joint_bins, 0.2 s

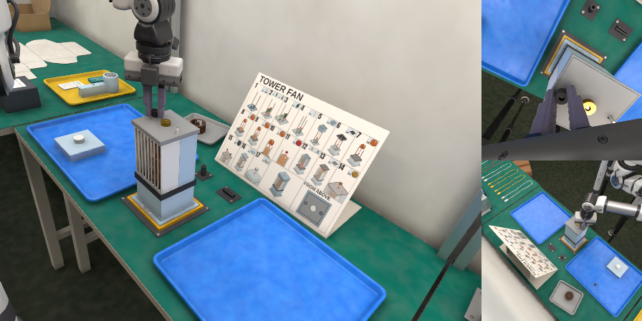R joints -61 108 84 140 75 80 -108, 546 -59 251, 1 0 -100, 50 -87 0, 16. Torso joints 682. Base. Camera 36 -550 607, 74 38 -56, 52 -84 13

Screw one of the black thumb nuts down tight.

130 121 126 128 131 136 203 1 128 128 128 128
